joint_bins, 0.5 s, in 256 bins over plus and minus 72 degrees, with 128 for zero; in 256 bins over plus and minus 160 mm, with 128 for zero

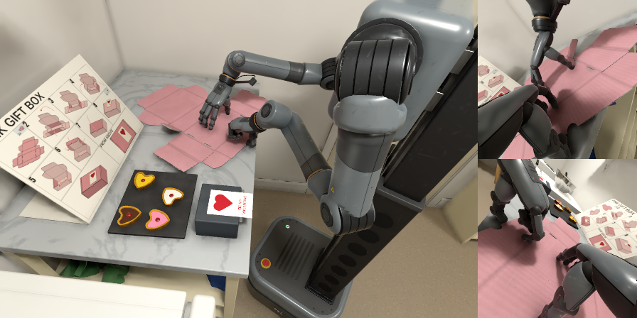R joints 23 14 -29 87 54 -74 -55, 526 -17 15, 4 3 -100, 4 100 3, 96, tips 17 -14 121, 29 107 123, 6 109 124, -18 106 121. L joints -18 10 -49 111 -36 -62 49, 391 31 7, 9 0 -100, -100 3 -9, 30, tips 18 -14 110, 27 -77 109, 6 -44 75, -13 -40 67. Torso joints 735. Base. Camera 33 660 646, 35 -61 -71, -84 -55 6

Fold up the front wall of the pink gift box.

128 128 128 128 128 128 128 241 127 131 128 128 128 128 128 127 127 128 128 128 149 132 128 136 158 96 123 49 128 127 127 128 128 128 128 128 128 128 128 128 128 128 128 128
